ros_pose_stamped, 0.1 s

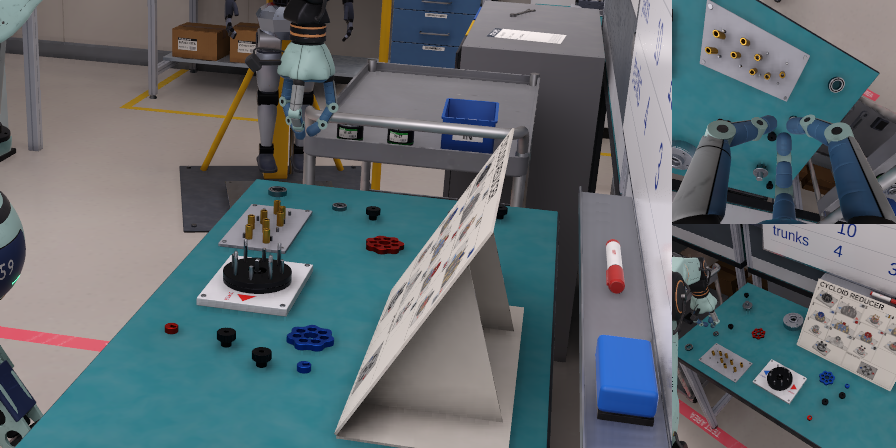R 413 364 153, 0 0 -100, 0 100 0, 12, tips 0 -18 144, 10 6 143, -10 6 143. Base. Camera 957 -1376 656, -25 90 -34, 96 28 5
pose: {position: {x: 0.4126, y: 0.3639, z: 0.1533}, orientation: {x: 0.000, y: -1.000, z: 0.002, w: 0.002}}
gripper: {position: 0.0118}
thumb: {thumb_x: 0.0000, thumb_y: -0.0177, thumb_z: 0.1438}
index: {index_x: 0.0104, index_y: 0.0061, index_z: 0.1428}
middle: {middle_x: -0.0103, middle_y: 0.0061, middle_z: 0.1428}
base: {forward: 0.0000, left: 0.0000, turn_left: 0.000}

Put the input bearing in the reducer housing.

pose: {position: {x: 0.4235, y: 0.3757, z: 0.1333}, orientation: {x: 0.000, y: -1.000, z: 0.000, w: 0.000}}
gripper: {position: 0.0268}
thumb: {thumb_x: 0.0000, thumb_y: -0.0213, thumb_z: 0.1464}
index: {index_x: 0.0189, index_y: 0.0106, index_z: 0.1461}
middle: {middle_x: -0.0189, middle_y: 0.0106, middle_z: 0.1461}
